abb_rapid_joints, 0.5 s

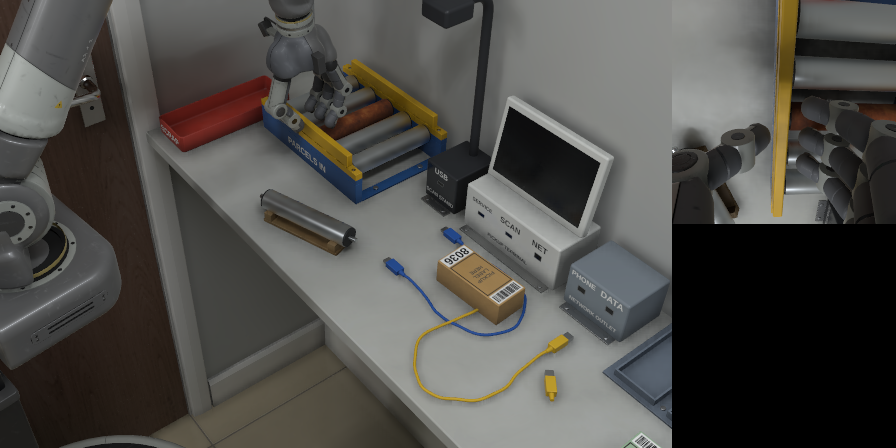R joints 22 26 29 105 -33 56 9, 607 13 102, 9 -1 -100, 99 -14 9, 25, tips 0 -25 174, 30 24 177, 0 24 177, -30 24 177. Torso joints 747. Camera -242 -946 978, 52 54 -66, 72 -70 -2
MoveAbsJ [21.7,25.9,28.9,105.3,-32.8,55.8,8.9], vmax, fine, tool0;
g_MoveTo 25.4;
Set_thumb [0.0,-24.9,174.4];
Set_index [30.3,23.9,177.2];
Set_middle [0.0,23.9,177.2];
Set_ring [-30.3,23.9,177.2];
Set_torso [747.0];

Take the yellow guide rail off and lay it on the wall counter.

MoveAbsJ [21.2,27.0,28.3,106.0,-33.1,53.6,10.3], vmax, fine, tool0;
g_MoveTo 17.0;
Set_thumb [0.0,-25.4,176.4];
Set_index [30.3,21.1,177.9];
Set_middle [0.0,21.1,177.8];
Set_ring [-30.3,21.1,177.8];
